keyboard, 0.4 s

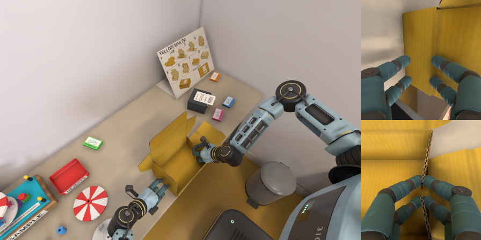R 101 774 384, -49 75 44, 67 0 74, 0, tips 19 -4 131, 19 9 130, -19 9 131, -19 -4 130. L -56 741 201, 45 64 62, 43 -77 48, 29, tips 19 22 131, 19 -23 131, -19 -22 131, -19 22 131. Base. Camera 1595, 2 80 60, 100 -3 0

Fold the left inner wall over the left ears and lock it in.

L> d12 f1 w17 k4 j5
